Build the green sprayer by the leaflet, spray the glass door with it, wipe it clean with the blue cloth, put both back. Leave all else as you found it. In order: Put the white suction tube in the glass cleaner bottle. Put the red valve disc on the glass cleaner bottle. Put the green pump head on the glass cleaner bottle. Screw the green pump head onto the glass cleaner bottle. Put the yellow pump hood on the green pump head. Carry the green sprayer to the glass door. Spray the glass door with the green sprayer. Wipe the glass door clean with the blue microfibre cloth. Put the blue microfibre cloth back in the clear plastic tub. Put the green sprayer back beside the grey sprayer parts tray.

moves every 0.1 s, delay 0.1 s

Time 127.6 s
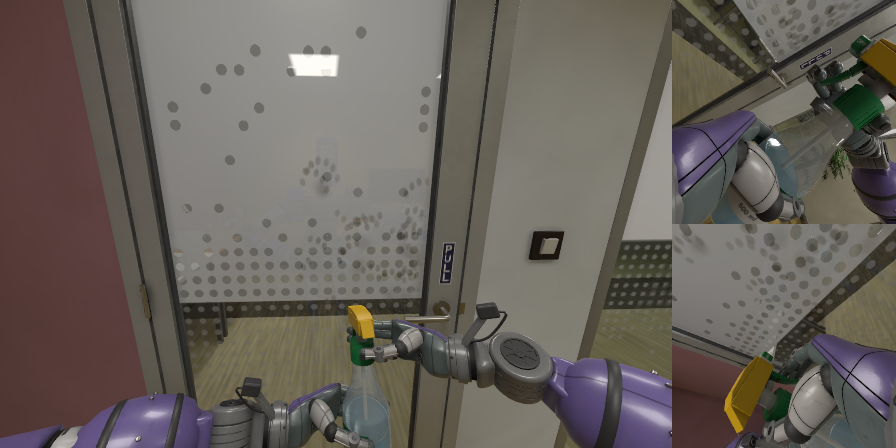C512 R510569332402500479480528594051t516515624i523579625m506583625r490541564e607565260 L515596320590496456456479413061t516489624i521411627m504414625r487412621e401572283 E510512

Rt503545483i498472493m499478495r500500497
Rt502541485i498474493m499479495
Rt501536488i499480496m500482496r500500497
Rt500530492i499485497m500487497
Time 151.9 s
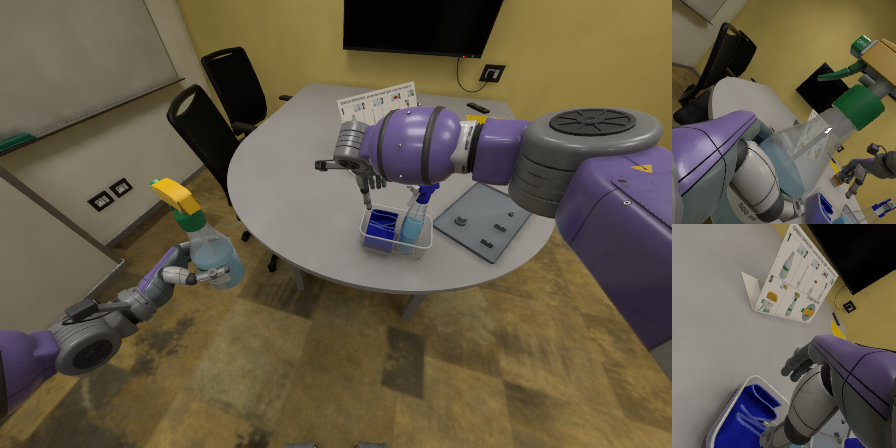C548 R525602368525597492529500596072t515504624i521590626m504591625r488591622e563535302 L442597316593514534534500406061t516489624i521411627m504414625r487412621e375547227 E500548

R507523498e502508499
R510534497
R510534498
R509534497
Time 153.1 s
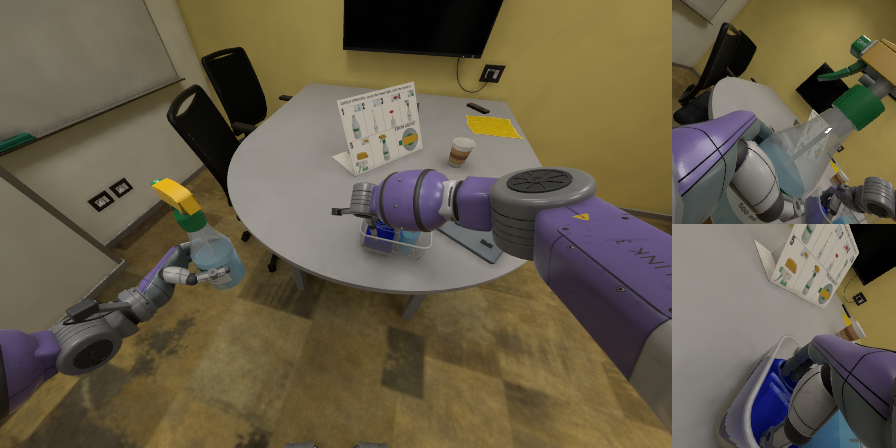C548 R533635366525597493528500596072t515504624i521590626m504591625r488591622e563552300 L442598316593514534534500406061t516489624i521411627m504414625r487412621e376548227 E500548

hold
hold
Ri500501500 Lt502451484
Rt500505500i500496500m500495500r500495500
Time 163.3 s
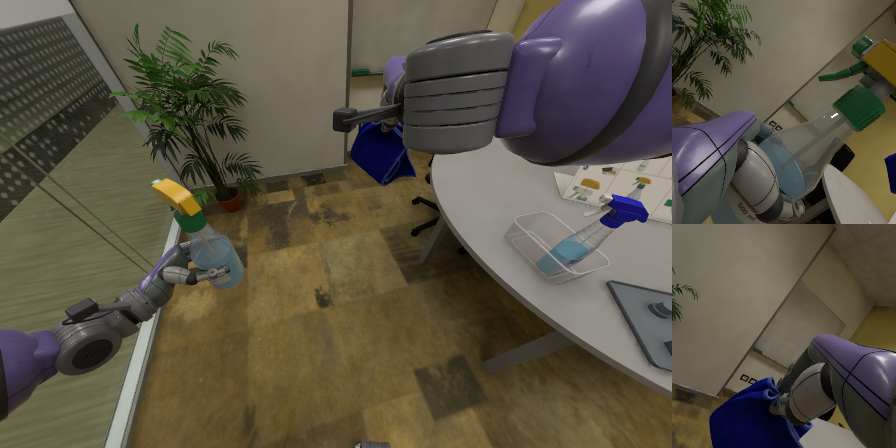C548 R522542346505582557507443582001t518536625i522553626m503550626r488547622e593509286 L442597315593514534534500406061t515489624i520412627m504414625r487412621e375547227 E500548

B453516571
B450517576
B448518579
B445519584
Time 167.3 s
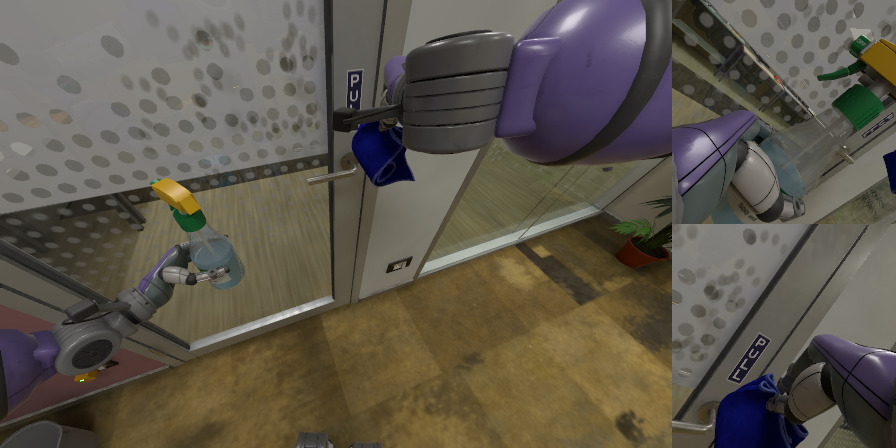C548 R522542346505582557507443582000t522537624i522554627m505547625r488547622e593509286 L442597316593514534534500406061t516489624i520412627m504414625r487412621e376547227 E500548

B491533550
B492530546
B493529543
B494526538
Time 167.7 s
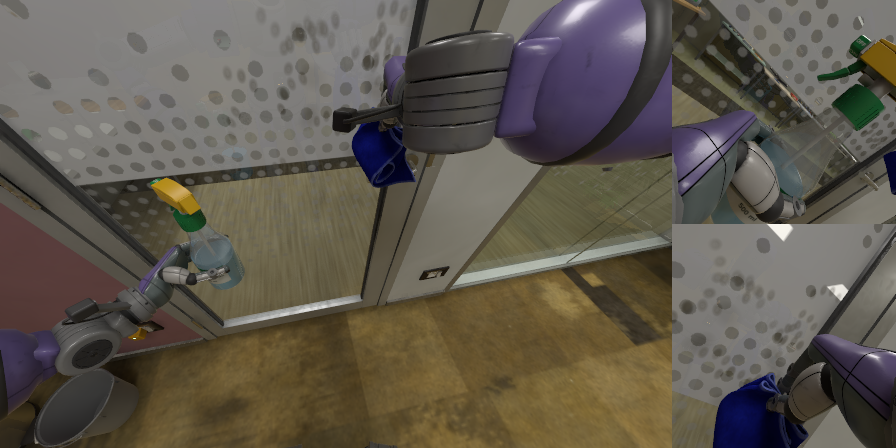C548 R522542346505582557507443582000t522537624i522554627m505547625r488547622e593509286 L442597316593514534534500406061t516489624i520412627m504414625r487412621e376547227 E500548

B495523533
B495519528
B496515523
B497511518
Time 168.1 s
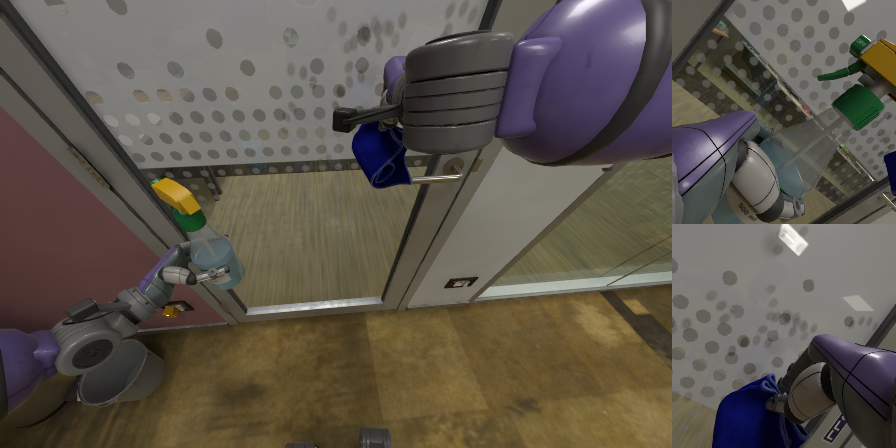C548 R522541346505582557507443582000t523537624i522554627m505546625r488547622e594509286 L442597316593514534534500406061t516489624i520412627m504414625r487412621e376547227 E500548

B498508513
B499505507
Lt503451484r501508500
hold
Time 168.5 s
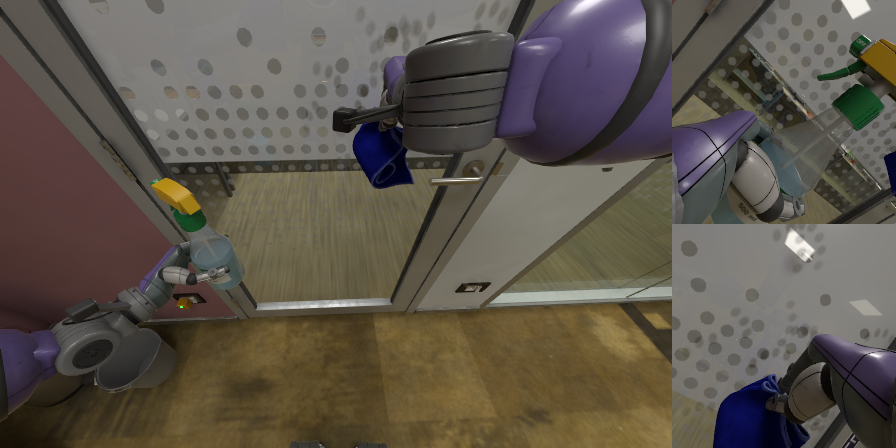C548 R522541346505582557507443581000t523537624i522554627m505546625r488547622e593509286 L442597316593514534534500406061t516489624i520412627m504414625r487412621e376548227 E500548

hold
hold
hold
hold
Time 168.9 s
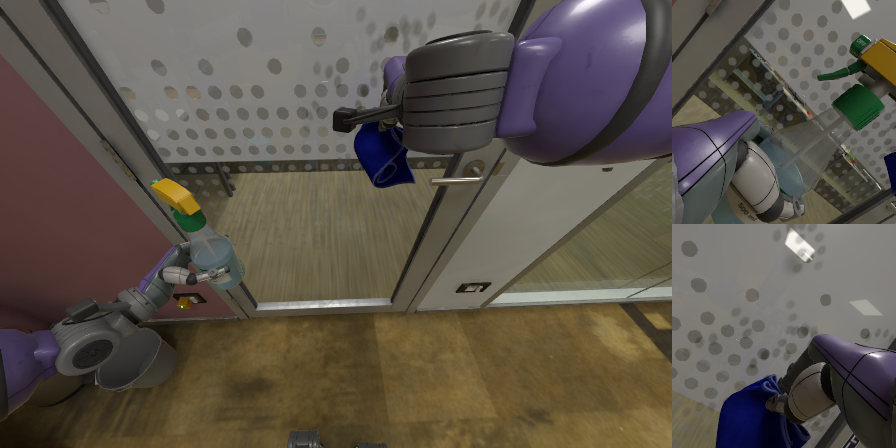C548 R522542346505582557507443582000t523537624i522554627m505546625r488547622e593509286 L442597316593514534534500406061t515489624i520412627m504414625r487412621e375548227 E500548

E499497
E493479
E483448
E472415
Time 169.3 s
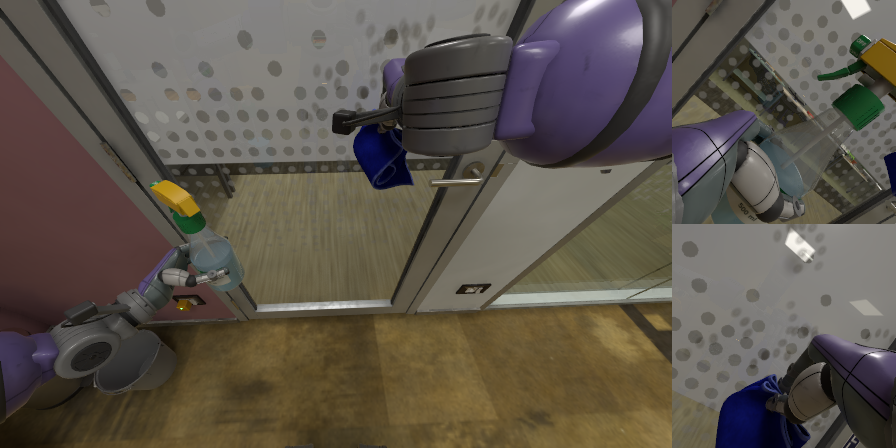C547 R522542346504582557507443582000t523537624i522554627m505546625r488547622e593510287 L441598315593514534535500406061t515489624i520412627m504414625r487412621e375548226 E500547

E464391
E462386
E467402
E478434
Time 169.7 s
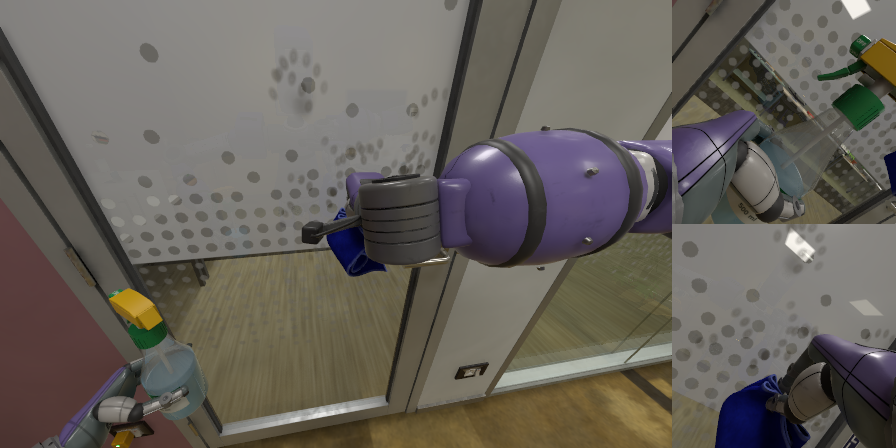C525 R507550345497582557496443582000t523537624i522554627m505546625r488547622e585518295 L431606304588514546547500412061t515489624i520412627m504414625r487412621e377556207 E492525

hold
hold
hold
hold
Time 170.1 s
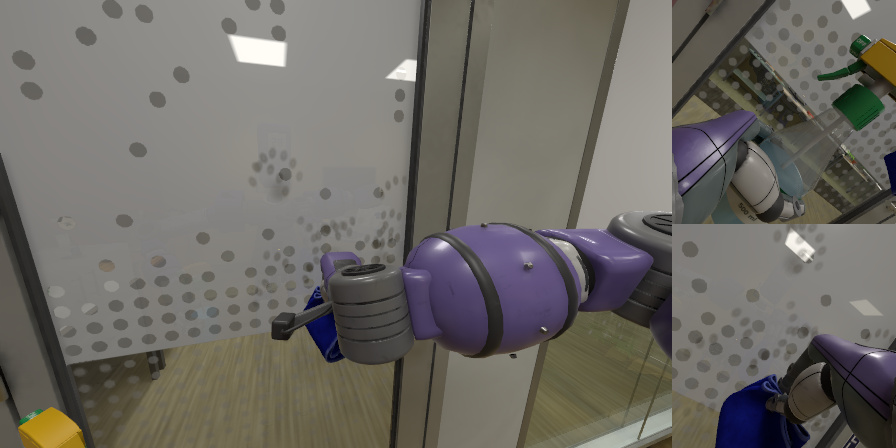C512 R498555345492582557490443581000t523537624i522554627m505546625r488547622e579523301 L425611298584514553553500415061t515489624i520412627m504414625r487412621e379561198 E488512

hold
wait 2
R501490503503499501500
R502478507507498501500
R503464511511498502500
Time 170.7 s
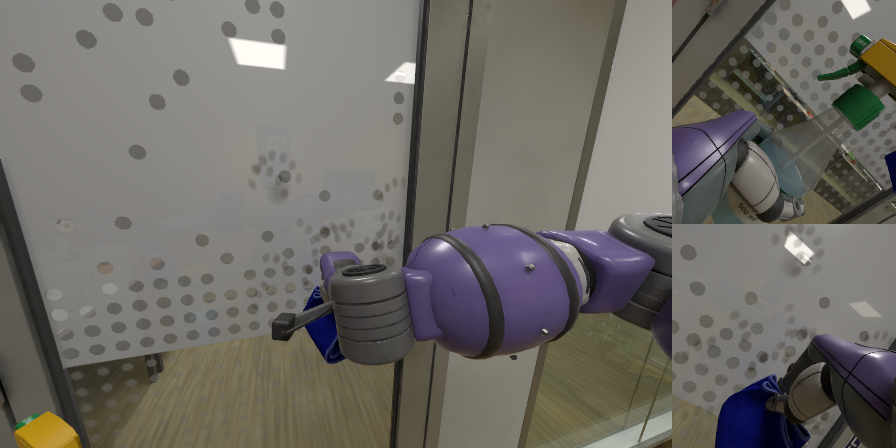C512 R497553346491580559489440579000t523537624i522554627m505546625r488547622e580523301 L425611298584514553553500415061t515489624i520412627m504414625r487412621e379561198 E488512

R503457513513497503500e510489491
R503452515515496503500
R504449517516496503500
R504450516516496503500e510495492
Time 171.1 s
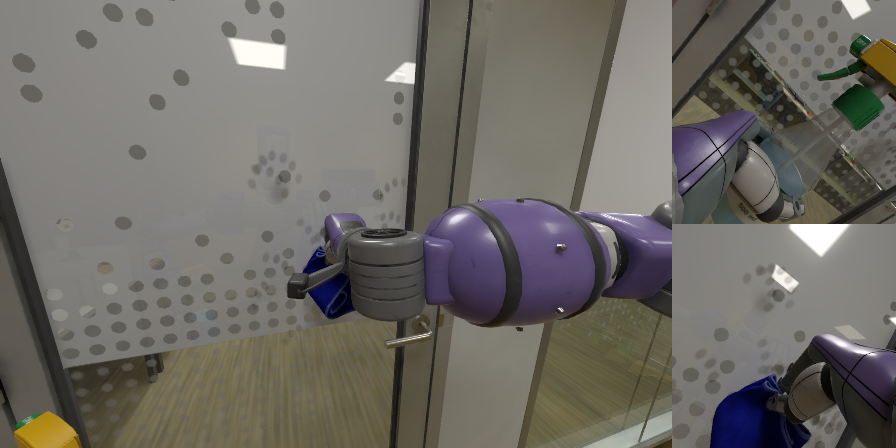C512 R498534352486567573488426566000t523537624i522554627m505546625r488547622e584519298 L425611298584514553553500415061t515489624i520412627m504414625r487412621e379561198 E488512

R505451516516497503500e508495493
R504455515515497503500e506497495
R503460515514497503500e503498497
R501471515510497502500
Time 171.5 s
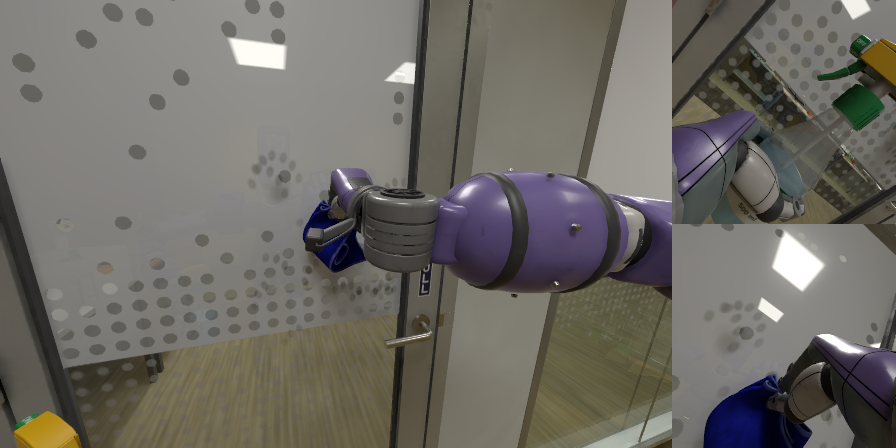C512 R500514359480550584489413549000t523538624i522555627m505546625r488547622e587518295 L425611298584514553553500415061t515489624i520412627m504414625r487412621e379561198 E488512

R499482514507498501500
R498491514
R497495514
R497498514
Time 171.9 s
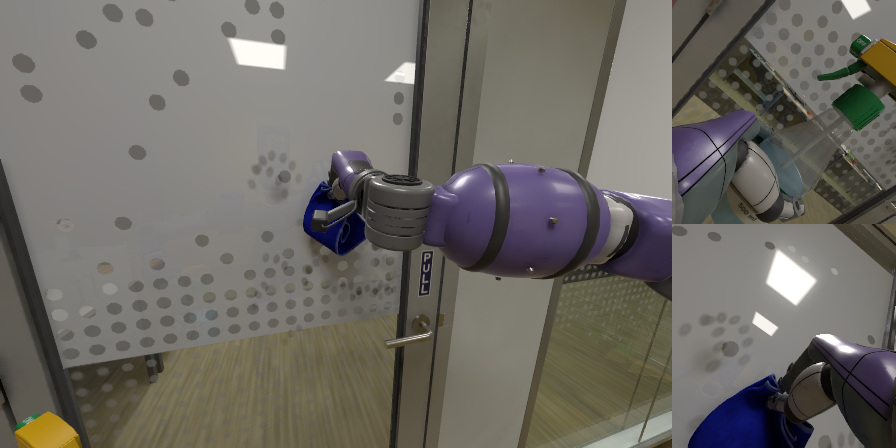C512 R499507365477543588489410541000t523538624i522555627m505546625r488547622e587518296 L425611298584514553553500415061t515489624i520412627m504414625r487412621e379561198 E488512

R496500514
R496500514
R497500513e494499503
R499500508
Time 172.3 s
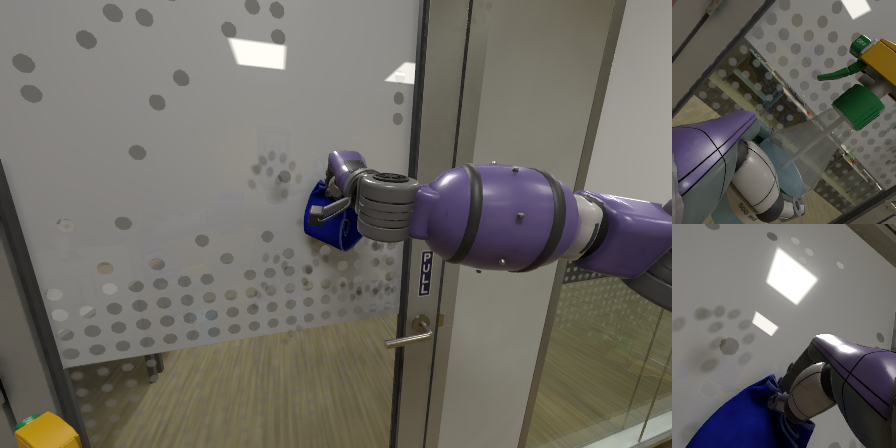C512 R498506371477542588489409541000t523538624i522555627m505546625r488547622e584518298 L425611298584514553553500415061t515489624i520412627m504414625r487412621e379561198 E488512

hold
hold
hold
R500501503
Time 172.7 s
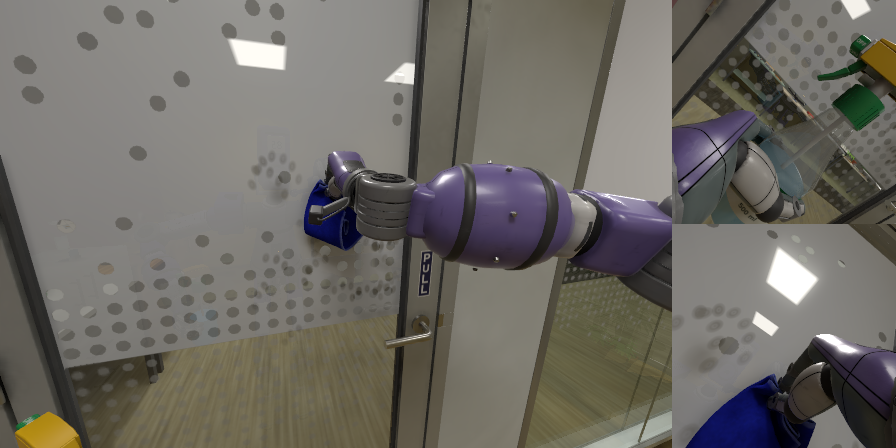C512 R497506372477542588489409541000t523538624i522555627m505546625r488547622e583518298 L425611298584514553553500415061t515489624i520412627m504414625r487412621e379562198 E488512

R500507504
R499519504
R499535504
R500549505e503522506
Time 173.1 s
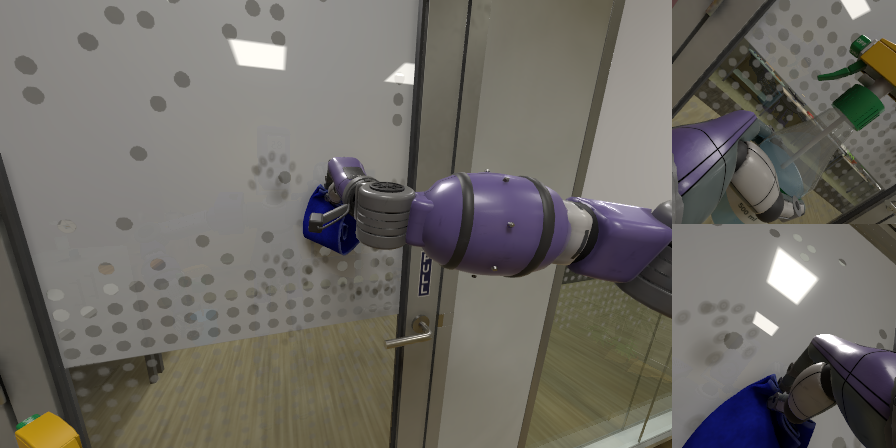C512 R497511372477542588489409541000t523538624i522555627m505546625r488547622e584519299 L425611298584514553553500415061t515489624i520412627m504414625r487412621e379562198 E488512

R500556505e501524506
R500561505e500528507
R500561505e499530507
R500563505e499530506
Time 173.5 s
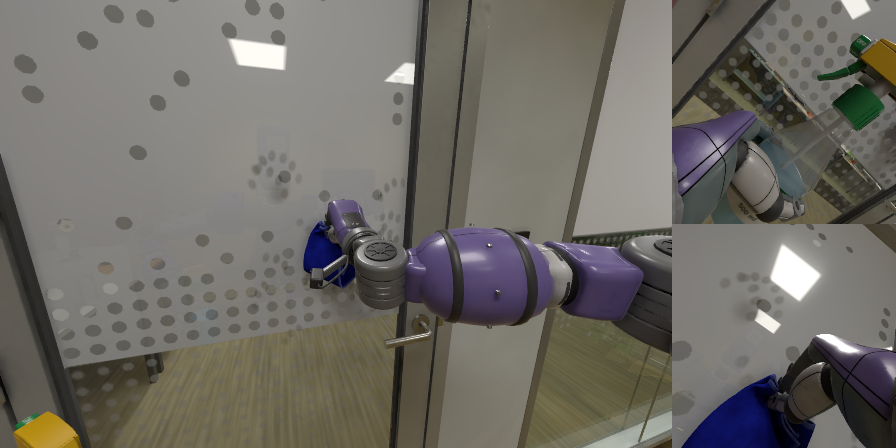C512 R497532372477542588489409541000t523538624i522555627m505546625r488547622e584529301 L425611298584514553553500415061t515489624i520412627m504414625r487412621e379561198 E488512

R501562505e496530506
R500563505e493531506
R500562505e493531505
R500560505e491530504
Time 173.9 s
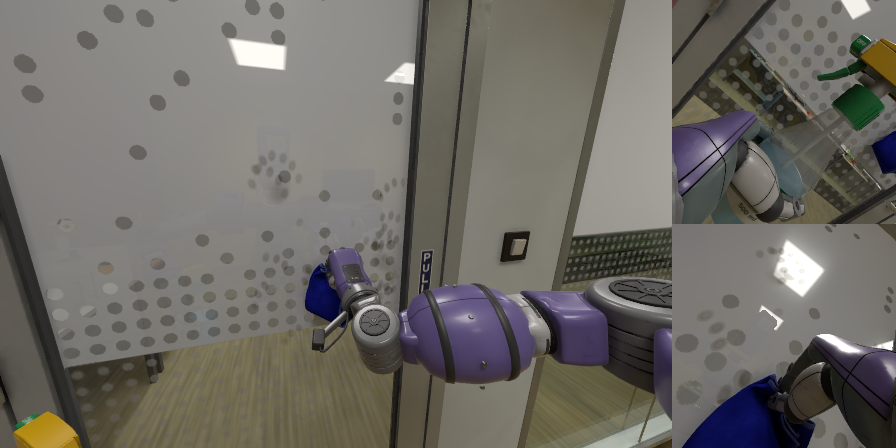C512 R497556372477542588489409541000t523538624i522555627m505546625r488547622e583541303 L425611298584514553553500415061t515489624i520412627m504414625r487412621e379561198 E488512

R500563505e490532503
R500561505e489532502
R496561504e483532503
R488558501e476532504
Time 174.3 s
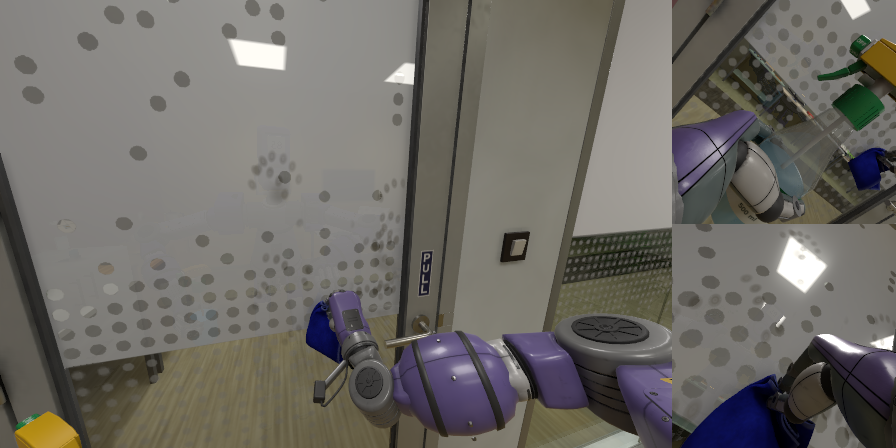C512 R497580372477542588489409541000t523538624i522555627m505546624r488547622e580553304 L425611298584514553553500415061t515489624i520412627m504414625r487412621e379561198 E488512

R477552499e468531505
R467548496e460531505
R462529495e461522504
R462501495e468508505
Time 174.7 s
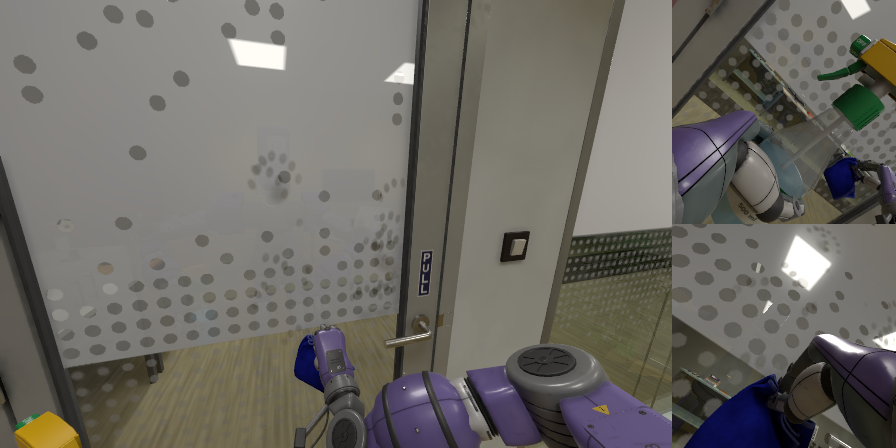C512 R487600370477542588489409541000t523538624i522555627m505546624r488547622e569565306 L425611298584514553553500415061t515489624i520412627m504414625r487412621e379561198 E488512

R471472497e482491506
R484453500e496477507
R495442503e507470506
R500440504e510468505
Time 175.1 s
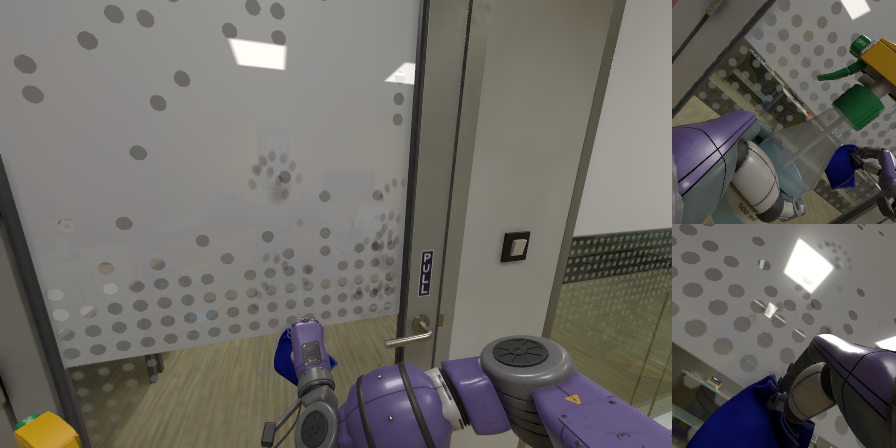C512 R478588367477543588489410541000t523538624i522555627m505546624r488547622e561564308 L425611298584514553553500415061t515489624i520412627m504414625r487412621e379561198 E488512

R500439504e509468504
R500440505e509469502
R500440504e506468501
R501438505e505467500
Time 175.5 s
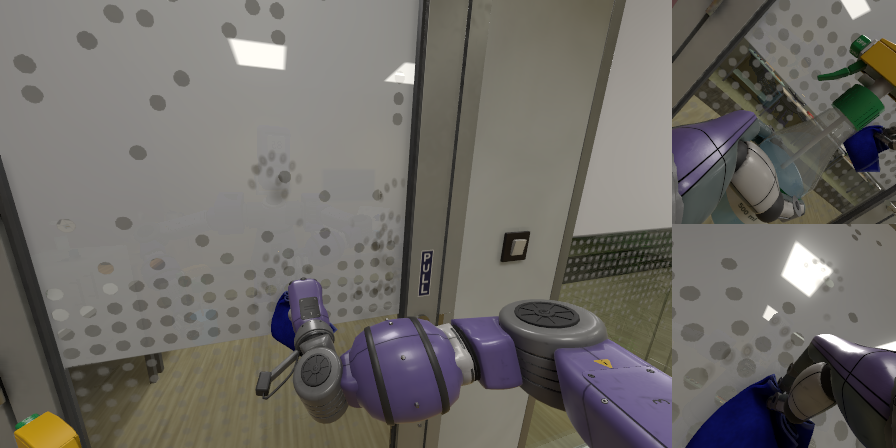C512 R478565367477543587489410541000t523538624i522555627m505546624r488547622e565552309 L425611298584514553553500415061t515489624i520412627m504414625r487412621e379561198 E488512

R500439504e504467499
R501440504e503468498
R500439504e502468497
R501440504e501470496
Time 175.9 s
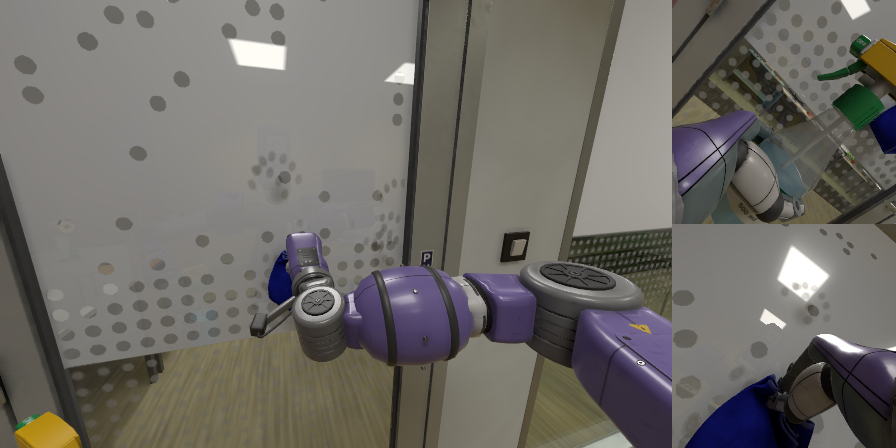C512 R478541367477543587489410541000t523538624i522555627m505546624r488547622e567538309 L425611298584514553553500415061t515489624i520412627m504414625r487412621e379562198 E488512

R501439505e499469495
R501441505e498469494
R500440504e496471493
R500440504e495470492
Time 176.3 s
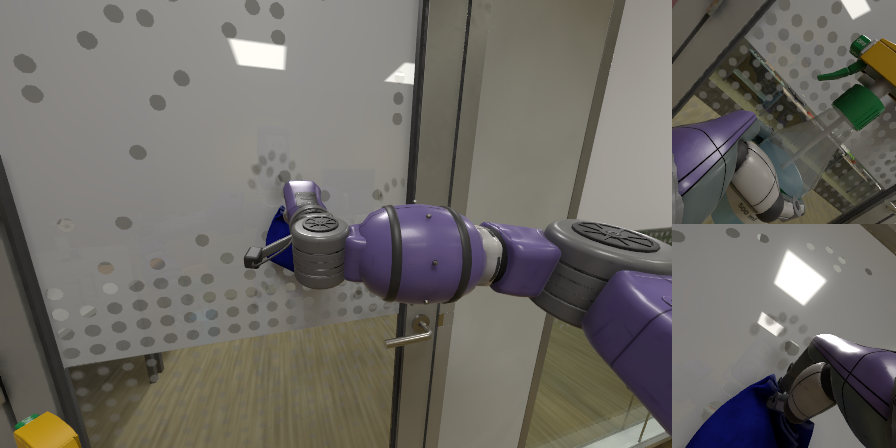C512 R478517367477543587489410541000t523538624i522555627m505545624r488547622e567526307 L425611298584514553553500415061t515489624i520412627m504414625r487412621e379561198 E488512

R500440504e494472492
R501442504e492472491
R501441504e492473490
R500444504e489475490
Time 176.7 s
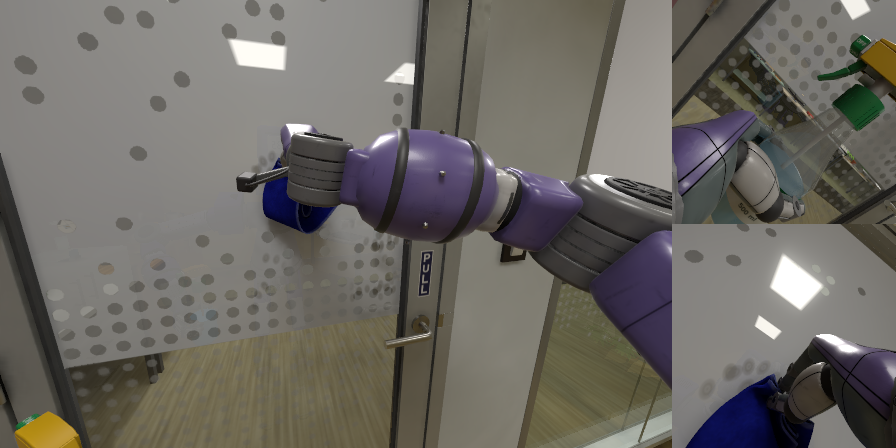C512 R478493367477543587489410541000t523538624i522555627m505545624r488547622e565514304 L425611298584514553553500415061t515489624i520412627m504414625r487412621e379562198 E488512

R500450504e488478491
R501460504e490483493
R501475504e493489495
hold
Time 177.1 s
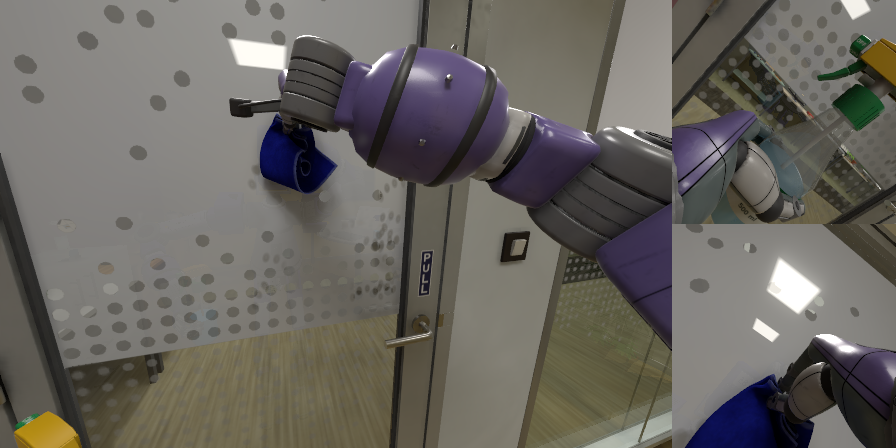C512 R478474367477543587489410541000t523538624i522555627m505546624r488547622e561505300 L425611298584514553553500415061t515489624i520412627m504414625r487412621e379561198 E488512

R500498504
hold
hold
R489501501
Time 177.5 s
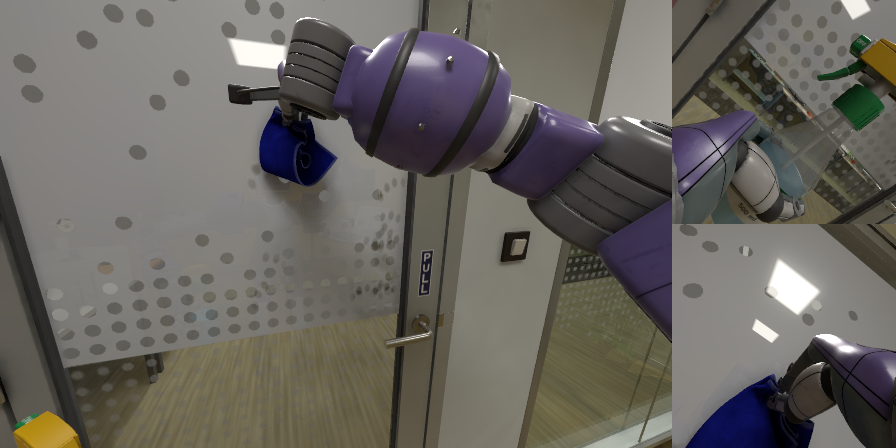C512 R478472367477543588489409541000t523538624i522555627m505545624r488547622e560503299 L425611298584514553553500415061t515489624i520412627m504414625r487412621e379561198 E488512

R476502498
R462508495
R458518494e468501503
R470536497e481508506
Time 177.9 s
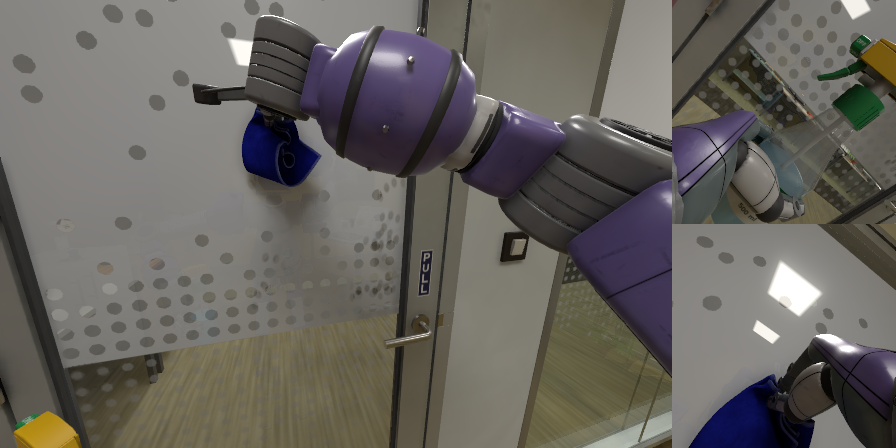C512 R467474364477542588489409541000t523538624i522555627m505546624r488547622e553503300 L425611298584514553553500415061t515489624i520412627m504414625r487412621e379561198 E488512

R486551501e498519511
R498561504e507527514
R501562505e508527513
R500563504e505527512
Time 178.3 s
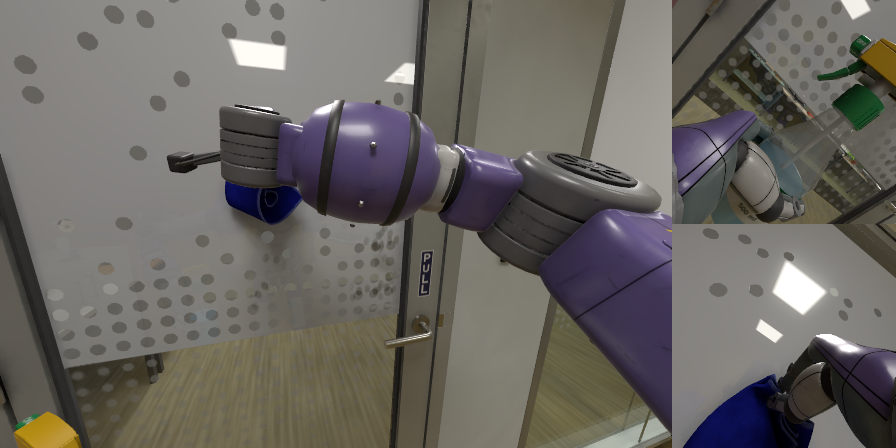C512 R462493363477542588489409540000t523538624i522555627m505546624r488547622e550509303 L425611298584514553553500415061t515489624i520412627m504414625r487412621e379561198 E488512

R499562504e503530512
R500563504e502530511
R501561505e502530509
R501562505e498529508
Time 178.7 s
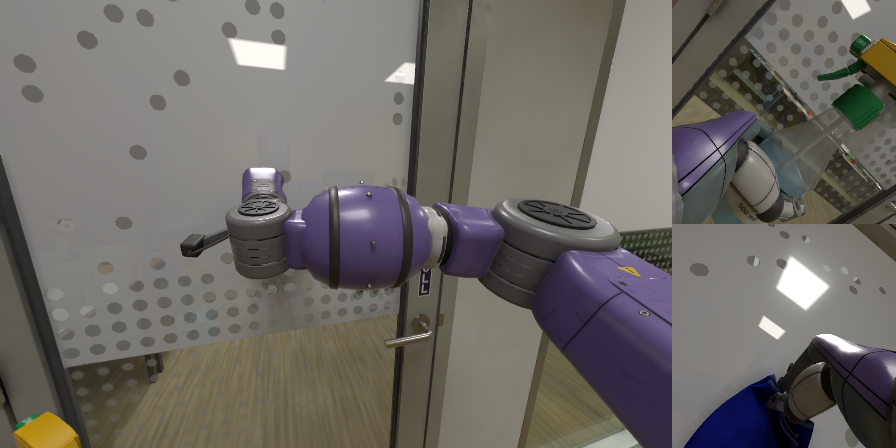C512 R462517363477542588489409540000t523538624i522555627m505546624r488547622e552520308 L425611298584514553553500415061t515489624i520412627m504414625r487412621e379561198 E488512

R500561505e498531507
R500563504e497532506
R500562504e496533505
R500562504e495533504
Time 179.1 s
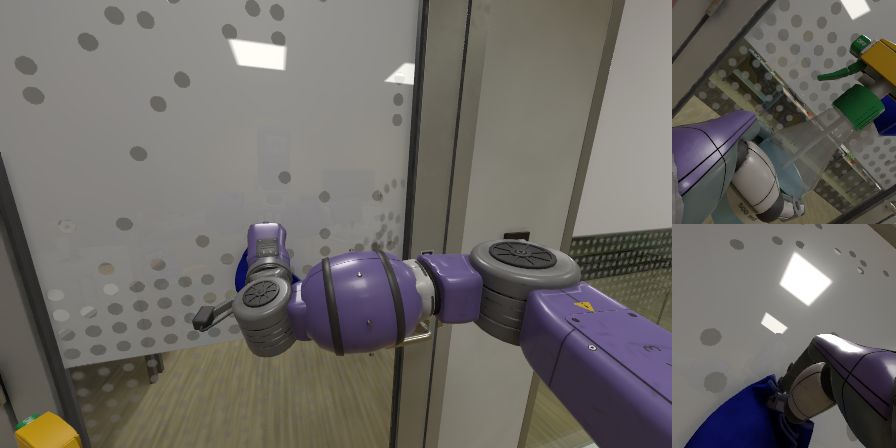C512 R462541363477542588489409540000t523538624i522555627m505546624r488547622e551532311 L425611298584514553553500415061t515489624i520412627m504414625r487412621e379562198 E488512

R500561504e494534502
R501561505e493534501
R501560505e492533499
R501563505e491535498
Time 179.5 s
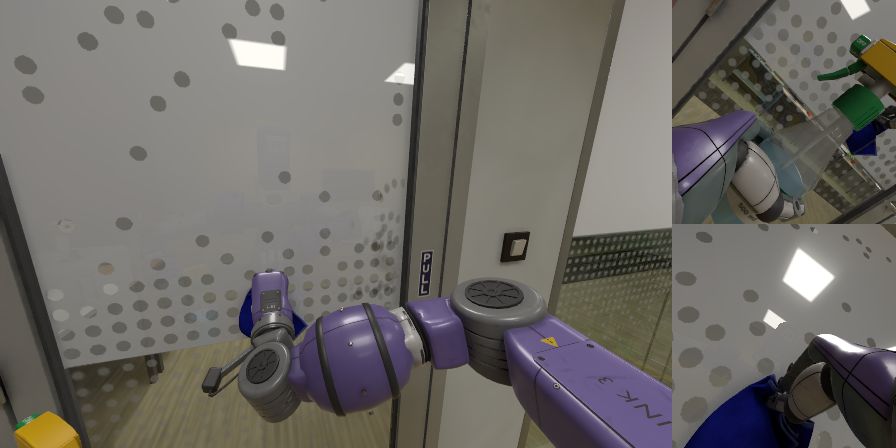C512 R462565363477542588489409541000t523538624i522555627m505546624r488547622e549545312 L425611298584514553553500415061t515489624i520412627m504414625r487412621e379561198 E488512

R501560504e490533496
R503563505e491535495
R508555506e495530494
R526539511e514518496
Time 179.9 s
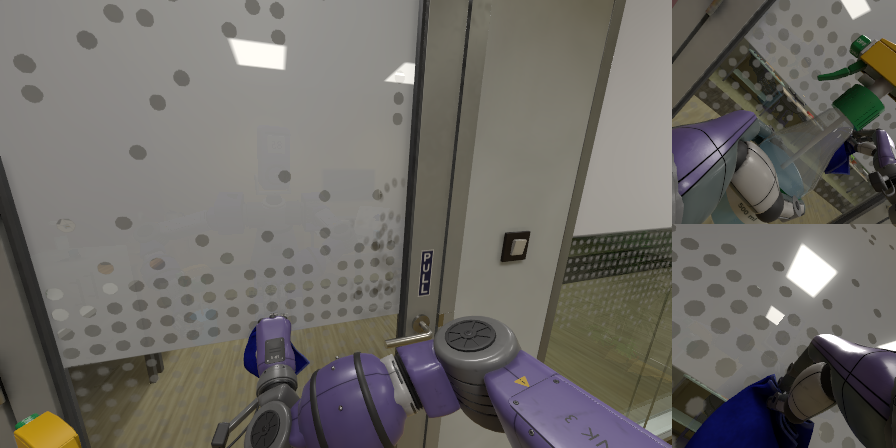C512 R463588363477542588489409541000t523538624i522555627m505545624r488547622e546559310 L425611298584514553553500415061t515489624i520412627m504414625r487412621e379561198 E488512

R544520516e533503498
R557507519e545494498
R558502519e546490496
R560499520e547488494
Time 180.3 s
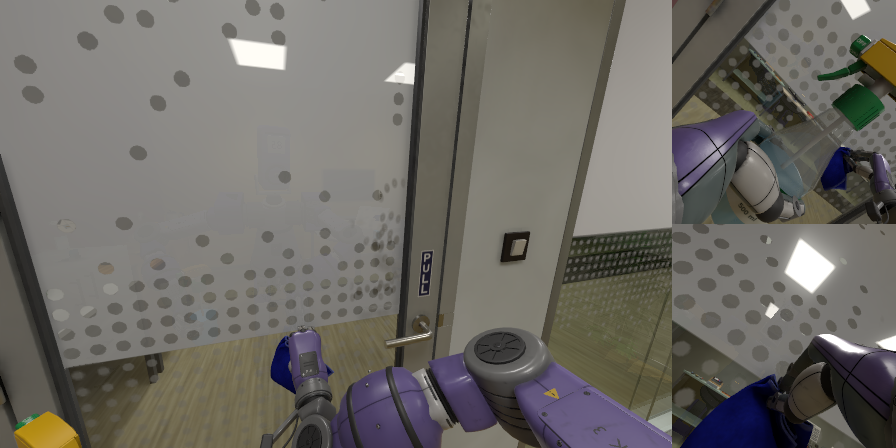C512 R480596368477542587489409541000t523538624i522555627m505545624r488547622e556562309 L425611298584514553553500415061t515489624i520412627m504414625r487412621e379562198 E488512

R557496519e545487492
R558487519e546483489
R554479518e543480486
R555478519e542480483
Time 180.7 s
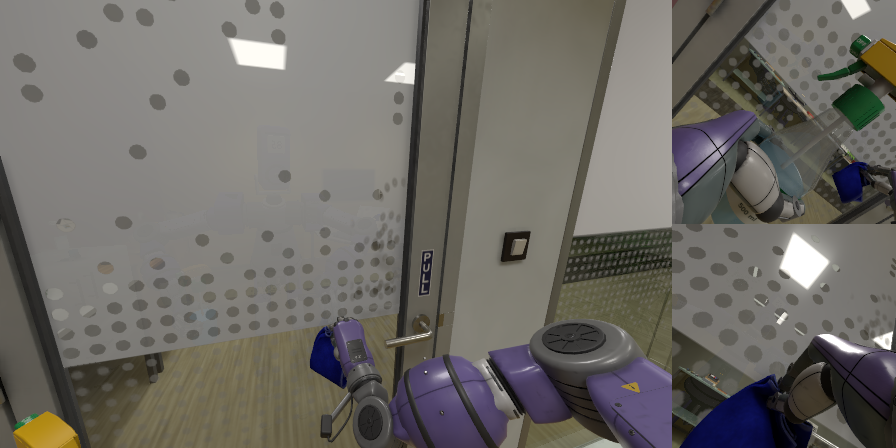C512 R502593373477543587489410541000t523538624i522555627m505545624r488547622e575557306 L425611298584514553553500415061t515489624i520412627m504414625r487412621e379561198 E488512

R555484519e539484481
R555491519e537494478
R555495519e535500476
R547499516e525501481
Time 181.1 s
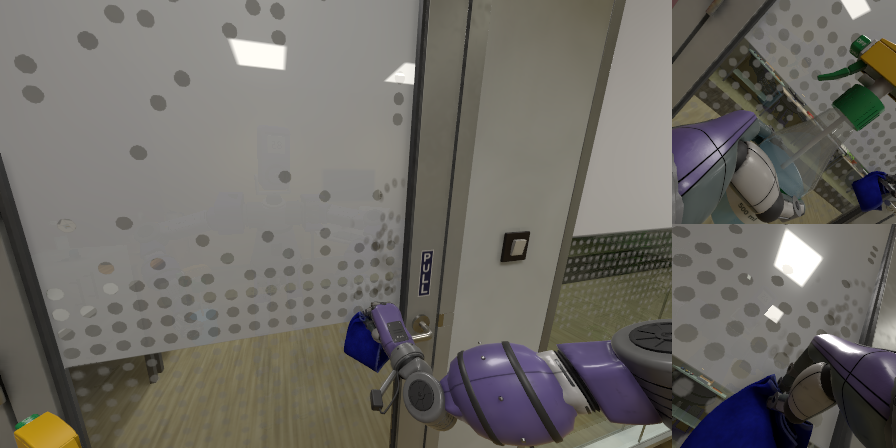C512 R524588379477543587489410541000t523538624i522555627m505545624r488547622e592551298 L425611298584514553553500415061t515489624i520412627m504414625r487412621e379561198 E488512

R533500513
R519500509
hold
R502500505
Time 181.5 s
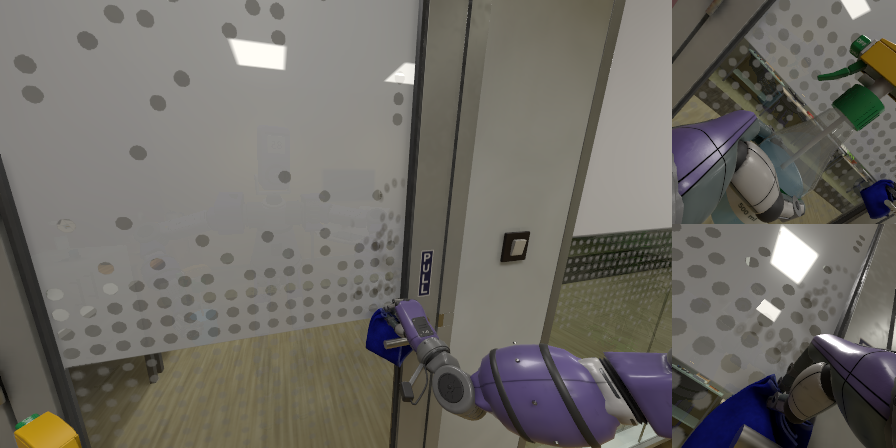C512 R535588382477543587489410541000t523538624i522555627m505545624r488547622e600551292 L425611298584514553553500415061t515489624i520412627m504414625r487412621e379561198 E488512

hold
hold
R501492505
R501481505
